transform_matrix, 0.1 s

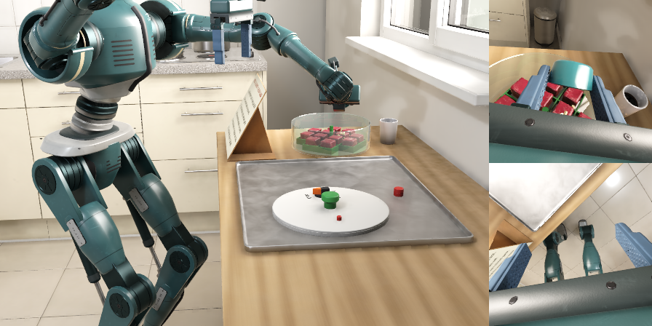R 471 -95 327, 0 0 -100, 0 -100 0, 110. L 564 378 137, -26 88 -39, 96 28 0, 52. Base. Camera 1095 -1203 492, -45 83 -31, 88 47 -2
right matrix: 1.000 0.000 0.000 0.471 0.000 -1.000 0.000 -0.095 0.000 0.000 -1.000 0.327; gripper: 0.110
left matrix: -0.112 0.959 -0.261 0.564 0.371 0.283 0.884 0.378 0.922 0.002 -0.388 0.137; gripper: 0.052
base: 0.000 0.000 0.000

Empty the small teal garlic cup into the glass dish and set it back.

left matrix: -0.118 0.959 -0.258 0.564 0.388 0.284 0.877 0.378 0.914 0.004 -0.406 0.137; gripper: 0.049
